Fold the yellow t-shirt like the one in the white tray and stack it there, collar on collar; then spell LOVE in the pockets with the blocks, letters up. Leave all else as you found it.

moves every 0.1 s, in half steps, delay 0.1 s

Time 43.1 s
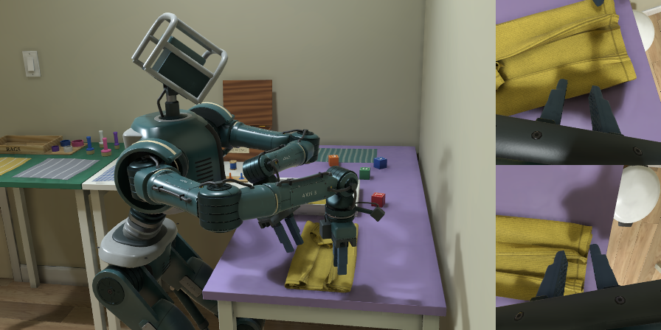C518 R547667559501600500506500400031e481610522 L523665584539590482436512424030e535622661

R510498499500518500500 L499504457490488501500e485498472
R510498499500518500500 L500502458492488502503e484498473
R510500499498516499500 L498502458492490502500e482500472
R508502498500516500500 L497506460492490502500
R508500498500516500500 L499504460493490500500
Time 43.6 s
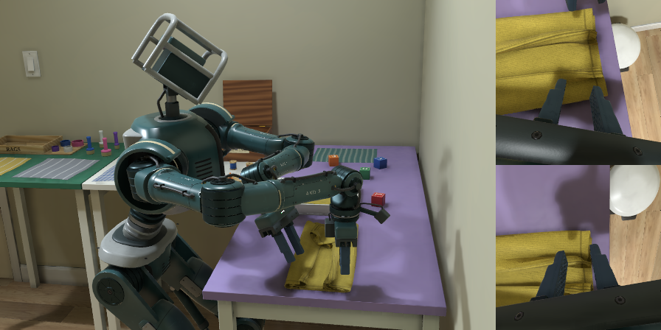C518 R549667559501600500489500401031e483608523 L523666572540589479445504417033e530623653

R507500500500514500500 L500502462493490500500
R504500500500508500500 L499502478
hold
L500500500
hold
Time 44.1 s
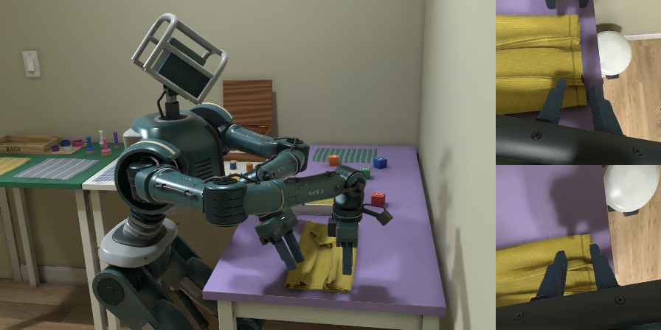C518 R551667559501600500479500402031e484608524 L523666565541588477451500413033e526624647

hold
R499502502 L499502502
R496506502 L499506502
R494510501 L499508502498500499500
R493512503500500500503 L499510502
R495512504 L499512502499500497500
R495514504 L499512502498500496500
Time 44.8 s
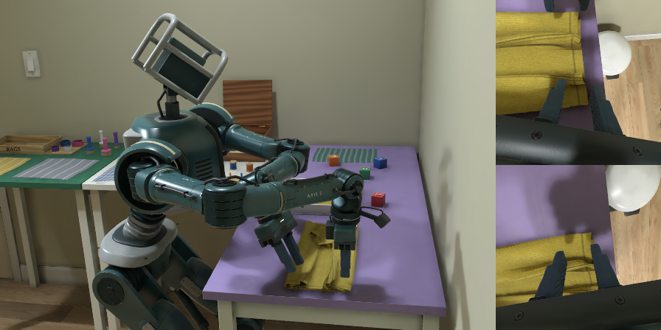C518 R550669559501600500480500402034e483609524 L522668566541588476451500413033e526625648

R496516502 L498514503
R497516501499500502500 L498514503499500497500
R499514502 L497514501
R500514500 L497512501
R500514500 L499512502
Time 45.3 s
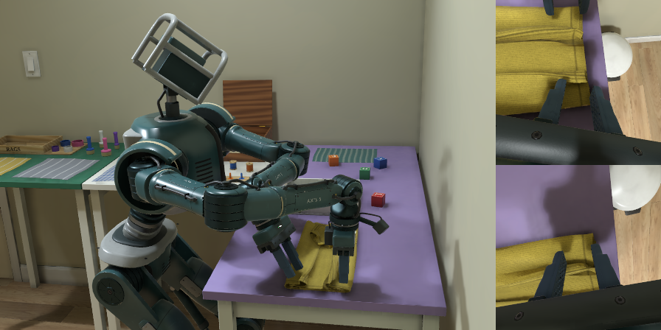C518 R549673560500600500479500402034e484611524 L522672566544587475450500413033e526627648

R500512500 L499512502
R500510500 L499510502
R500508500 L499508502
hold
hold
